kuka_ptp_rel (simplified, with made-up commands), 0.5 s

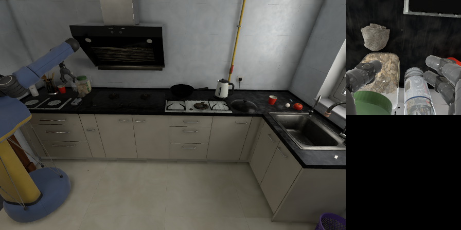R joints 116 25 -117 100 -66 9 68, 838 -89 1011, 20 2 -98, -9 100 0, 75, tips 0 -49 177, 15 48 178, -15 48 178. Torso joints 663. Base. Camera -946 -1507 1754, 85 9 -53, 11 -99 1

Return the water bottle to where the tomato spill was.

PTP_REL {A1 0.49, A2 -6.17, A3 0.29, A4 -12.57, A5 -0.99, A6 4.75, A7 -5.46}
GRIP(58.4)
SET_thumb({thumb_x 0.0, thumb_y 4.8, thumb_z 0.0})
SET_index({index_x 0.0, index_y -3.3, index_z 0.1})
SET_middle({middle_x 0.0, middle_y -4.3, middle_z 0.0})
